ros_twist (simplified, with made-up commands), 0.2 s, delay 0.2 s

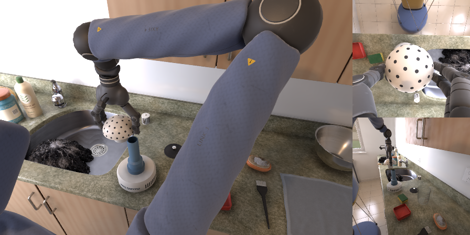R 531 -5 1221, -1 0 -100, 4 100 0, 108, tips 0 -72 176, 15 60 178, -15 59 178. Camera -21 -344 1748, 77 17 -62, 24 -97 2

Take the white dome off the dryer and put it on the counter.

twist: {linear: {x: -0.063, y: 0.130, z: -0.196}, angular: {x: 0.01, y: -0.02, z: -0.33}}
gripper: {position: 0.094}
thumb: {thumb_x: 0.000, thumb_y: 0.000, thumb_z: 0.000}
index: {index_x: 0.000, index_y: 0.000, index_z: 0.000}
middle: {middle_x: 0.000, middle_y: 0.000, middle_z: 0.000}
